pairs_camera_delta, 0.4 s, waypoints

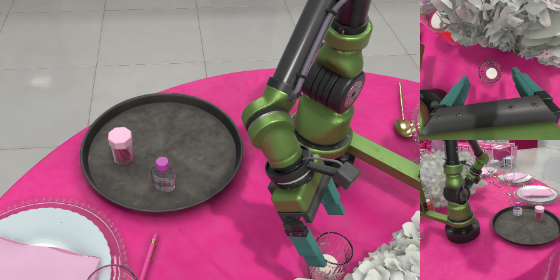R 180 144 685, 47 77 44, -45 63 -63, 94. Camera 1475, 2 -69 -72

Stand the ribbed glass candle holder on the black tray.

position x=+21 y=+47 z=+33 rotation rx=-0.5 ry=+0.4 rz=-0.3
